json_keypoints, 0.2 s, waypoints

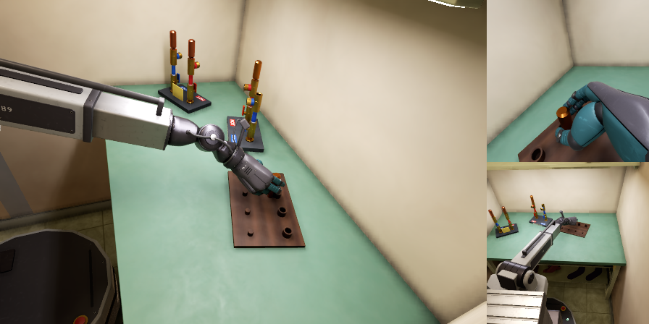R 807 -240 80, 75 13 -65, 18 -98 0, 35, tips 15 22 122, 23 72 123, 6 71 123, -8 31 78, -18 32 70. Base. Camera 422 -683 605, 40 66 -64, 90 -41 15
{"arm": {"points": [717.3, -255.9, 158.1, 802.0, -213.2, 79.7, 811.6, -266.9, 79.8], "thumb": [14.9, 22.4, 122.4], "index": [23.4, 72.5, 122.8], "middle": [6.4, 71.3, 123.1], "ring": [-8.4, 31.1, 78.0], "little": [-18.1, 32.4, 70.2]}, "base": [0.0, 0.0, 0.000]}

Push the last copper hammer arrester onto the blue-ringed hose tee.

{"arm": {"points": [717.3, -255.9, 158.1, 802.8, -217.6, 79.7, 810.8, -262.5, 79.8], "thumb": [14.9, 27.4, 122.4], "index": [23.4, 68.5, 122.8], "middle": [6.4, 65.4, 123.1], "ring": [-8.4, 30.6, 77.3], "little": [-17.5, 31.9, 70.7]}, "base": [0.1, 0.1, 0.000]}
